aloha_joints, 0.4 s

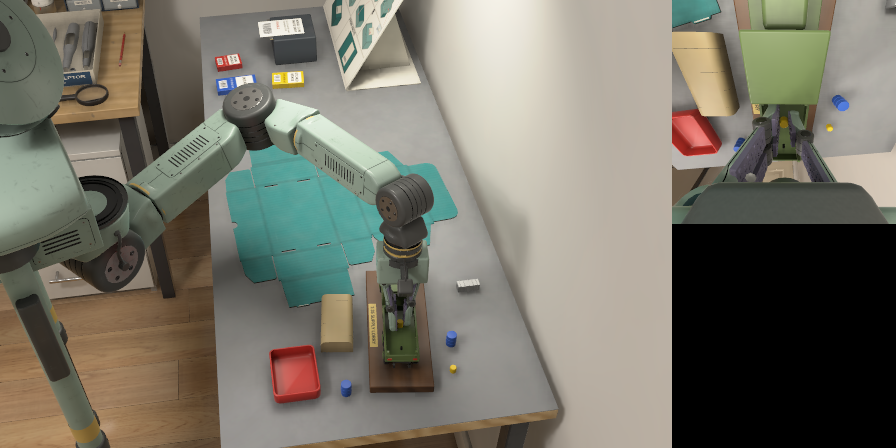R joints -24 102 85 101 73 87 40, 654 -259 76, -6 -11 -99, 88 -47 0, 11. Torso joints 600. Base. Camera 145 -1025 1183, 33 64 -69, 88 -47 -2
[-0.421, 1.781, 1.484, 1.771, 1.268, 1.519, 0.693, 0.09, 0.600, 0.000, 0.000, 0.000]

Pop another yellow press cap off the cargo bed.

[-0.363, 1.844, 1.508, 1.753, 1.278, 1.576, 0.655, 0.00, 0.600, 0.000, 0.000, 0.000]
